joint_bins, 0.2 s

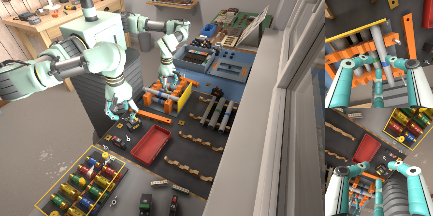R joints 119 59 -104 106 -113 118 6, 448 -337 1011, 0 0 -100, -100 0 0, 50, tips 0 -33 147, 28 16 147, -29 17 147. L joints 87 18 -83 106 -131 116 -28, 445 17 891, 1 -3 -100, 22 -97 3, 31, tips 0 25 145, 19 -12 145, -19 -11 145. Torso joints 290. Base. Camera 812 -667 1492, -36 61 -70, 88 48 -4

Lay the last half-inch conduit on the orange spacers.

128 128 128 128 128 128 128 90 128 128 128 128 128 128 128 128 128 125 128 134 105 117 127 147 74 128 128 128 128 128 128 128 128 128 128 128 128 128
